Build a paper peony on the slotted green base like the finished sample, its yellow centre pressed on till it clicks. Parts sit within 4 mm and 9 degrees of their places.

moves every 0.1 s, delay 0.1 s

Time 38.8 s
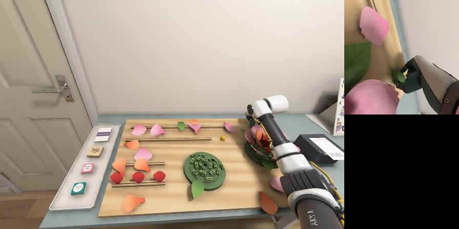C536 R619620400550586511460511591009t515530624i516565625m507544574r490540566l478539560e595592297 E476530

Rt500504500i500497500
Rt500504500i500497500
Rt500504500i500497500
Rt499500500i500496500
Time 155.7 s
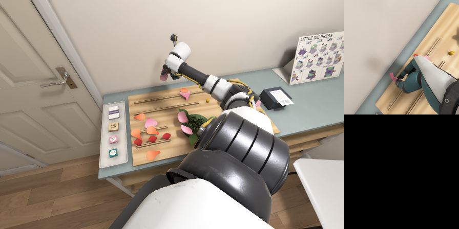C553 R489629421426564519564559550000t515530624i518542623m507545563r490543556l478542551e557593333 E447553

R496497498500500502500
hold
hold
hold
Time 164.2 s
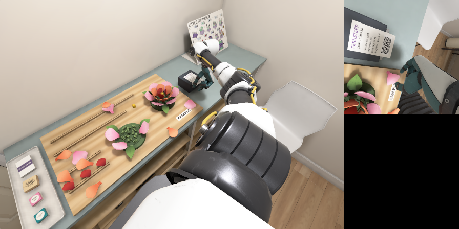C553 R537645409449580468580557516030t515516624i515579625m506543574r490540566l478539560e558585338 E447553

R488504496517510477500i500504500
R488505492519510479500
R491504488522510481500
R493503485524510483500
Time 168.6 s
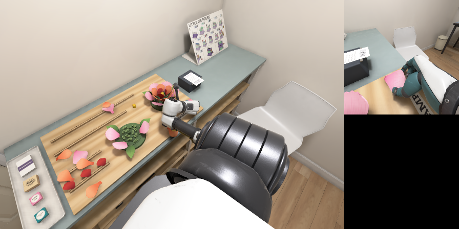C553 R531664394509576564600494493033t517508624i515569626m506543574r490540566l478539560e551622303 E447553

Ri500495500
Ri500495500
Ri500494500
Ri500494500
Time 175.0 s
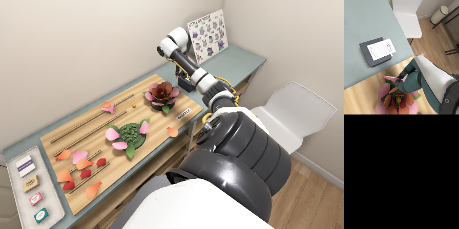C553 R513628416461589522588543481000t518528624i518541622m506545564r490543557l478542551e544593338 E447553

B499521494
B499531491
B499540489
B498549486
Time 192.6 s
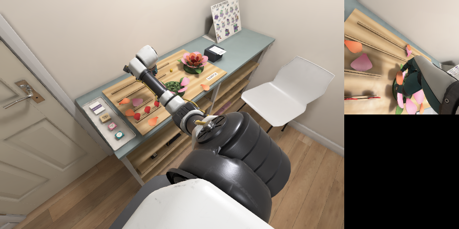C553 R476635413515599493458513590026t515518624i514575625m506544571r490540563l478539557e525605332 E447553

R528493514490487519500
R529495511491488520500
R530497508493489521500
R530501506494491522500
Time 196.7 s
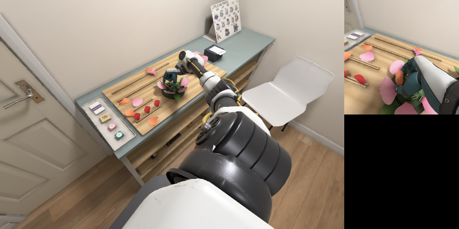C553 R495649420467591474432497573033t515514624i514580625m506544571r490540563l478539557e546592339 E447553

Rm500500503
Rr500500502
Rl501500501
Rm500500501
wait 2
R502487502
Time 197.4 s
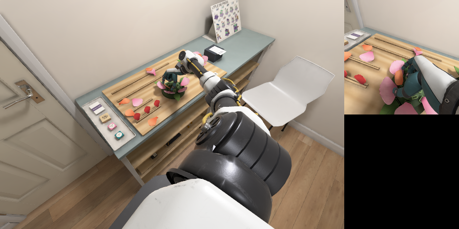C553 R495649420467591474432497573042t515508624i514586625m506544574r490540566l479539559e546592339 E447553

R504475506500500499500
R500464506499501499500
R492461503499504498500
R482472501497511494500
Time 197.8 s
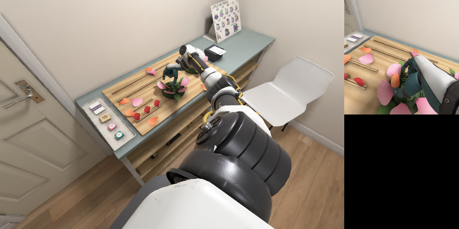C553 R496639423468591474433498574042t515508624i514586625m506544574r490540566l479539559e547587340 E447553

R472488499496519490500
R463502496496524489500
R461509493497527490500
R461512490499529491500
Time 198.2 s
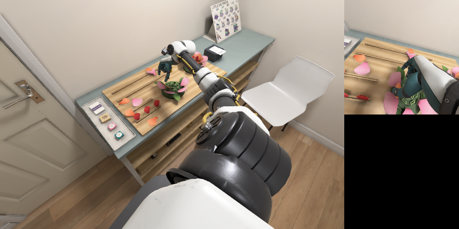C553 R484636423473594477455509589042t515508624i514586625m506544574r490540566l479539559e539596337 E447553

R463513487501530491500
R466513483502530492500
R467514479503530493500
R468513477505530493500
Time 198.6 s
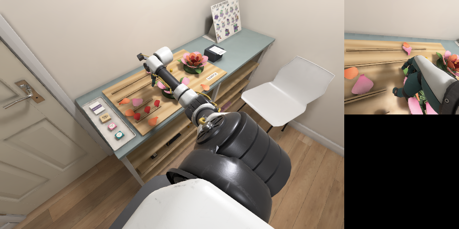C553 R470642418477596488497511599042t515508624i514586625m506544574r490540566l479539559e521608329 E447553

R470513475505530494500
R471513473506530494500
R472515471507530494500
R474518472508527494500
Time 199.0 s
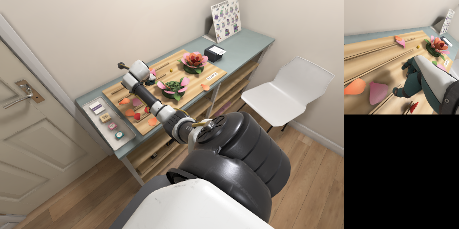C553 R458648409483598504539503592042t515508624i514586625m506544574r490540566l479539559e501614317 E447553

R478523474508523495500
R487524483505514497500
R496522493502506499500
R501512499
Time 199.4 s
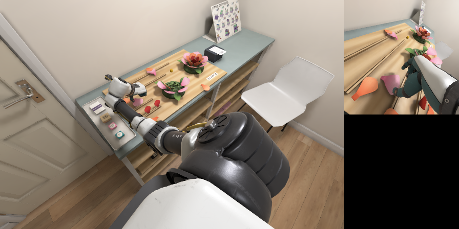C553 R452657402491598516561492578042t515508624i514586625m506544574r490540566l479539559e491614311 E447553

R501504499
hold
hold
hold
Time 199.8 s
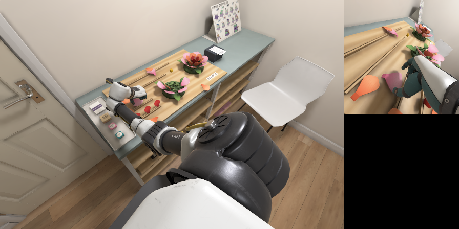C553 R451660401491598516562493578042t515508624i514586625m506544574r490540566l479539559e491614310 E447553

R501499499
R502501499
R502505499501500499500
R501507499
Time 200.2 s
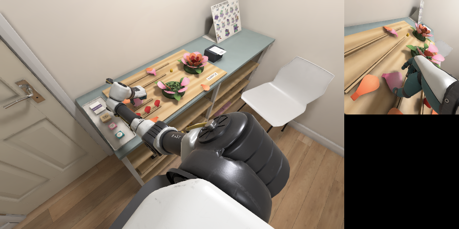C553 R452660402491598516562492578042t515508624i514586625m506544574r490540566l479539559e491614310 E447553

R500507499
R500505499
hold
R500501498
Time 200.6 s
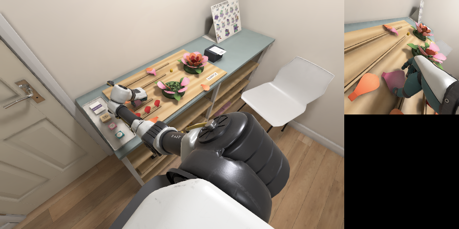C553 R452663402492598517562491578042t515508624i514586625m506544574r490540566l479539559e491614311 E447553

hold
Rt500506500i500494500
R501500498500500500500
Ri500494500
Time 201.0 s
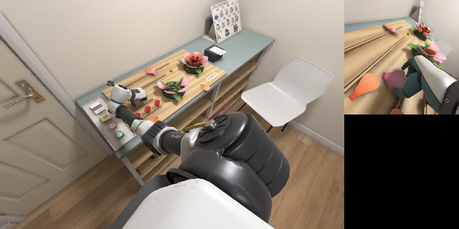C553 R451663402491598517562492578038t515509624i514581625m506544574r490540566l479539559e491614311 E447553

R501500499i500495500
Ri500495500
Rt500500501i500495500
Ri500495500
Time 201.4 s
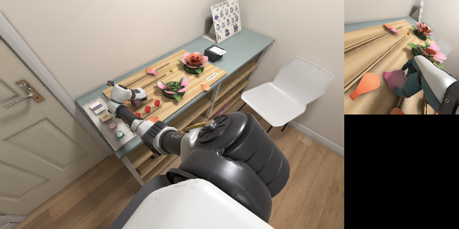C553 R451663402491598517562492578035t515510624i515575625m506544574r490540566l479539559e491614311 E447553

Ri500496500
Ri500496501
Rt500500499i500496500
Ri500495500
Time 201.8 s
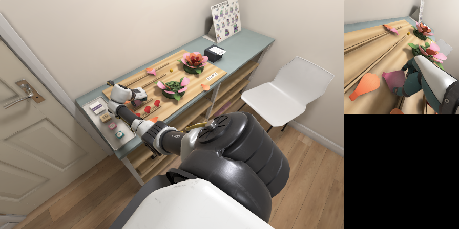C553 R452663402491598517562492578033t515509625i515571626m506544574r490540566l479539559e491614311 E447553

Ri500494500
Ri500495500
Ri500494500
Rt500503501i500498500
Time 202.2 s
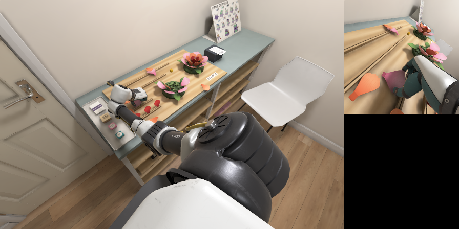C553 R452663402491598517562492578031t515509624i515565626m506544574r490540566l479539559e491614311 E447553

Rt501510500i501493498m500500499
Rt501518499i502487496m500500497r500500497l500500498
Rt502522497i503483494
Ri502488496m500500497r500500497l501500497
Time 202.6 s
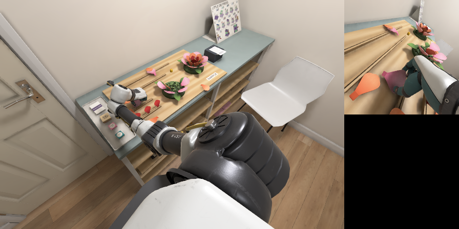C553 R451663402491598517562492578018t514515624i517553622m506544572r490540564l479539558e491614311 E447553

Rt502518497i501491497m500500497r500500497
Rt502516498m500500497l501500498
R502502501t502516498i501494499m500500497r500500497l500500498
R502501500t502514498i501492498m500500497l500500498
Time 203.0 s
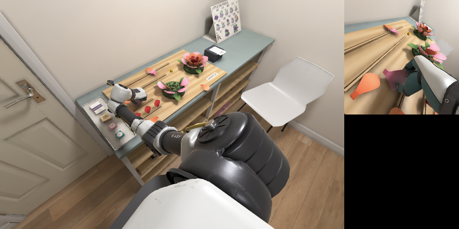C553 R451663402491598516562493578008t514523623i517549622m506544568r491540561l479539555e491614311 E447553

R502500499t502515497i502491497m500500497r499500497l500500498
R502499499t502511498i501495498m500500497r499501498l500501498
R502497499t501504500i500501501m500501498
R501496499i499501501m500500501r500502501l500501500
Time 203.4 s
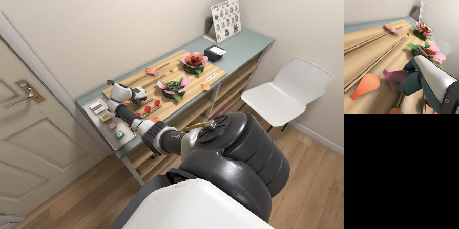C553 R452662402491598516562493578005t515526623i518548623m507544564r490541558l479540553e491614311 E447553

R501494499t500504500i500498500m500500503r500501502l500500502
R500493498i500494499
R500493498t500505499i501493498
R500493498t500506499i501492498
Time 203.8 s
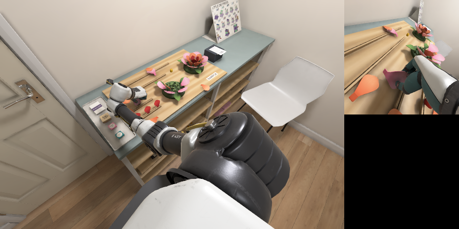C553 R452660402492598517562492578003t515528624i518546623m507544567r490542560l478540554e491614310 E447553

R500493499t500508498i501492497
R501494499t501510498i502492497m500500499r500500499l501500499
R501494499t501513497i502490495
R500493499t501514497i502489495m500500498r500501498l500501499
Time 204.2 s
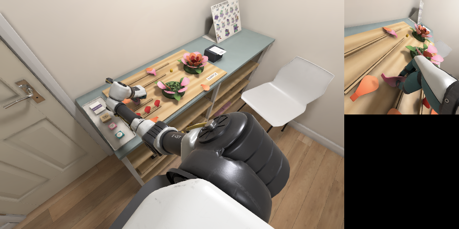C553 R452659402492598517562492578000t515530623i519543623m507544566r490541559l479540554e491614310 E447553

R500493499t501514497i501488494l500501499
R500493499t502515496i502487493m500501498r500501498l500501499
R500494498t503516495l500501498
R500494498m500501498r500501498
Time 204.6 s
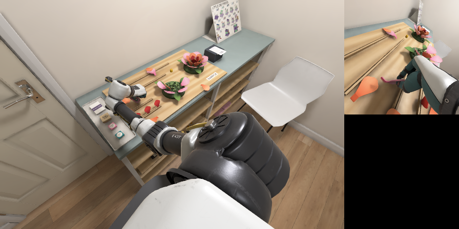C553 R452657402492598517562492578000t514532624i519543623m507545564r490543557l478542552e491614311 E447553

R500494499
hold
hold
R501492498
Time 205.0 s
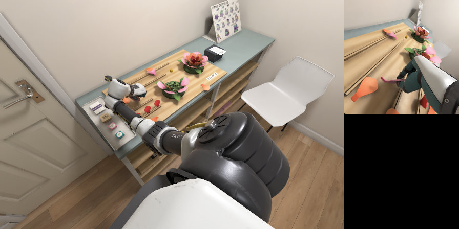C553 R452656402492598517562492578000t514532624i519543623m507545563r490543556l478542551e491614311 E447553

R501483498
R505473501
R513464505
R519462508
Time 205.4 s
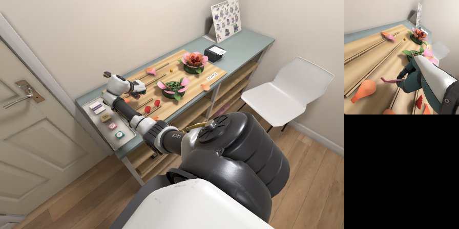C553 R454646403492598517562492578000t514532624i519543623m507545563r490543556l478542551e493614312 E447553

R522466510t504515496i502486493
R517475508
R509487503
hold
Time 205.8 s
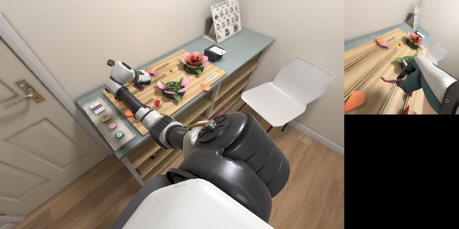C553 R460637406492598517562492578000t514532624i518542623m507545563r490543556l478542551e497613316 E447553

hold
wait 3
Rt504517495i502487494
hold
R500498499
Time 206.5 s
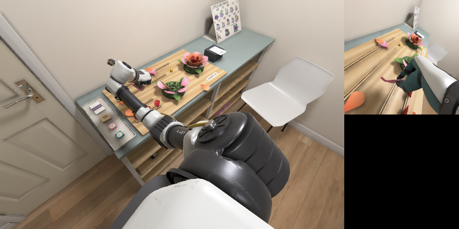C553 R461637406492598517562492578000t514532624i518542622m507545563r490543556l478542551e497613316 E447553

hold
hold
hold
R500485499t505513496i502490495
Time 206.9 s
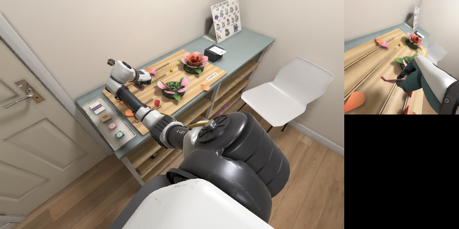C553 R461637406492598517562492578000t515532624i518543623m507545563r490543556l478542551e497613316 E447553

R500472498t504511497i501491496
R500465497t504510497i501492496
R501468497t503509498i501493497
R501478498t503508498i499492496
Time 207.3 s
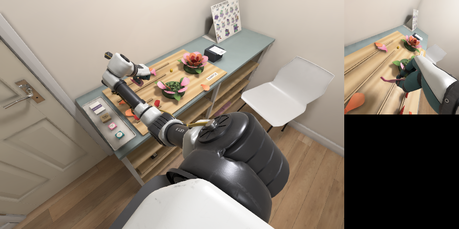C553 R461625406492598517562492578000t516533624i522543623m507545563r490543556l478542551e495610319 E447553

Ri498491496
R500498498i501493497
Rt503508498i501494498
hold
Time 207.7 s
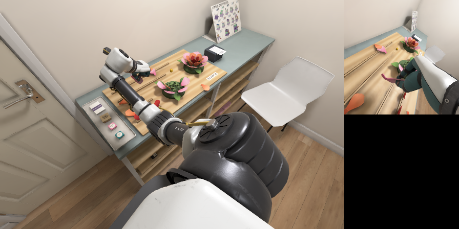C553 R461623406492598517562492578000t516532624i520543623m507545563r490543556l478542551e495610319 E447553

Ri500494497
Ri500495498
B501497498
B502490495
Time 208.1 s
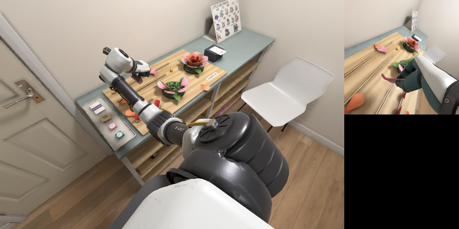C553 R461623406492598517562492578000t516531624i518543623m507545563r490543556l478542551e495610320 E447553

B504482492
B506475489
B507468486
B508462484
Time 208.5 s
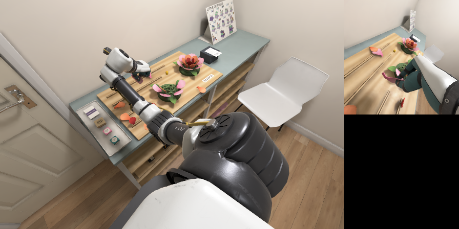C553 R461623407492598517562491578000t516531624i518543623m507545563r490543556l478542551e496610320 E447553

B509457481
B510452479
B511448477
B512444475
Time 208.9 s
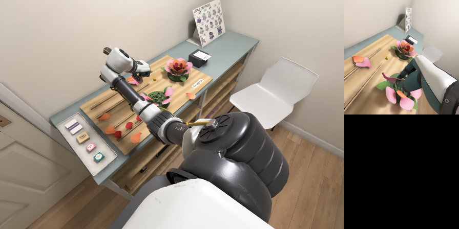C553 R461623406492598517562492578000t516531624i518543623m507545563r490543556l478542551e495610320 E447553

B512441473
B513440473
B513439473
B513438473
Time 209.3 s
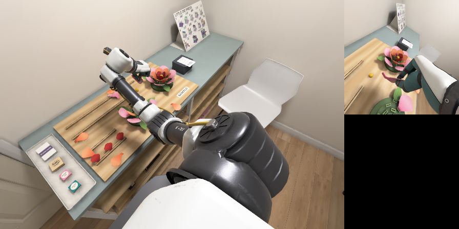C553 R461624406492598517562492578000t516531624i518543623m507545563r490543556l478542551e495610319 E447553

Rt502508498 B512439473
B512441474
B512444475
B511447476
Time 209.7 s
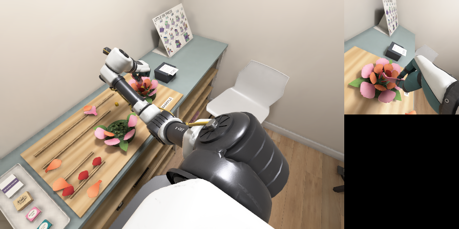C553 R461624405492598517562492578000t516531624i518543623m507545563r490543556l478542551e495610318 E447553

B510451478
B510456481
B509461483
B507467485
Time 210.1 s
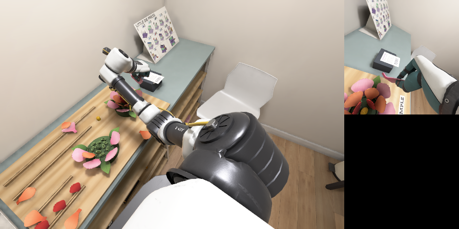C553 R460623405492598517562492578000t516531624i518543623m507545563r490543556l478542551e494610318 E447553

B506474488
B505480491
B503488495
B501495498
